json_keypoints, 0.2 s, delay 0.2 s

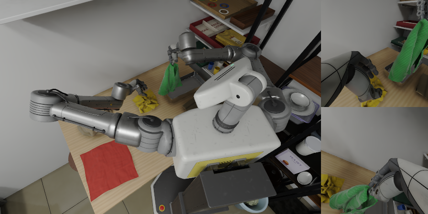R 604 38 404, 0 0 -100, 99 16 0, 0, tips 17 43 134, 25 57 135, 6 57 135, -11 52 131. L 526 221 254, 0 -58 -81, -100 0 0, 36, tips 14 -25 134, 25 -77 135, 6 -77 135, -12 -77 131. Base. Camera -163 246 1087, 55 -10 -83, -16 -99 2
{"right": {"points": [604.2, 38.2, 524.2, 594.1, 36.7, 404.2, 613.9, 39.8, 404.1], "thumb": [17.3, 42.9, 133.7], "index": [24.6, 57.4, 135.5], "middle": [6.3, 57.3, 135.0], "ring": [-11.2, 52.4, 131.4]}, "left": {"points": [526.5, 291.1, 352.0, 498.5, 221.3, 254.4, 554.3, 221.5, 254.3], "thumb": [14.3, -24.8, 134.1], "index": [25.0, -77.0, 135.4], "middle": [6.4, -76.6, 135.0], "ring": [-11.5, -77.1, 131.2]}, "base": [0.0, 0.0, 0.000]}

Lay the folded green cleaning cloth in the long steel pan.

{"right": {"points": [630.1, 28.5, 523.0, 619.7, 26.8, 403.0, 639.6, 28.7, 402.9], "thumb": [18.4, 51.4, 130.9], "index": [23.4, 52.1, 133.4], "middle": [6.1, 55.8, 133.9], "ring": [-11.2, 53.1, 131.3]}, "left": {"points": [554.6, 264.7, 340.1, 527.2, 177.9, 257.2, 583.1, 178.3, 257.1], "thumb": [14.2, -25.0, 134.0], "index": [25.0, -77.2, 135.4], "middle": [6.4, -76.5, 135.0], "ring": [-11.6, -77.0, 131.3]}, "base": [0.1, -0.1, 0.000]}
